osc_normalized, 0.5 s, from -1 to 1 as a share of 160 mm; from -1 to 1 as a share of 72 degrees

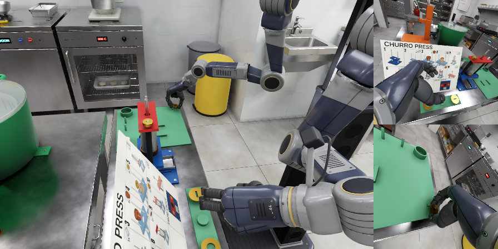R 385 -424 23, 0 0 -100, 85 -52 0, 22, tips 15 24 124, 23 61 125, 7 61 125, -10 41 64, -21 39 58. L 387 286 251, 7 -74 -67, -100 -9 0, 59, tips 15 -9 124, 23 -84 125, 6 -84 125, -10 -41 66, -21 -39 60. Base. Camera 532 580 643, -17 -79 -59, -98 18 4

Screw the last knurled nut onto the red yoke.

[-0.001, -0.003, 0.174, 0.000, 0.000, 0.000, 0.85, -0.002, -0.015, 0.004, 0.000, 0.000, 0.000, 0.000, 0.000, 0.000, -0.002, 0.000, -0.027, 0.003, 0.007, -0.014, 0.000, 0.000, 0.000, 0.000, 0.000, 0.000, -0.23, 0.000, 0.000, 0.000, 0.000, 0.000, 0.000, 0.000, 0.000, 0.000, 0.000, 0.000, 0.000, 0.000, 0.000, 0.000, 0.000, 0.000, 0.000]
